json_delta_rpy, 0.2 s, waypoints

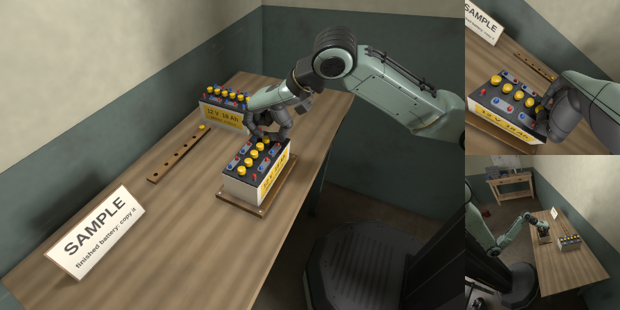R 457 124 107, 1 0 -100, 100 -2 1, 4, tips 22 37 129, 25 68 131, 8 54 78, -14 51 70. Base. Camera 239 571 539, 42 -58 -70, -85 -52 -9

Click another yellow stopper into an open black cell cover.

{"arm": {"position": {"x": 0.0, "y": 0.0, "z": -5.6}, "rotation": {"roll": 0.2, "pitch": 0.1, "yaw": 0.0}, "grip": 0.00, "thumb": {"thumb_x": 2.0, "thumb_y": 18.5, "thumb_z": -9.5}, "index": {"index_x": 3.5, "index_y": -18.0, "index_z": -11.0}, "middle": {"middle_x": 0.0, "middle_y": 0.0, "middle_z": -0.1}, "ring": {"ring_x": 0.0, "ring_y": 0.0, "ring_z": -0.1}}, "base": {"forward": -0.3, "left": 0.0, "turn_left": 0.0}}
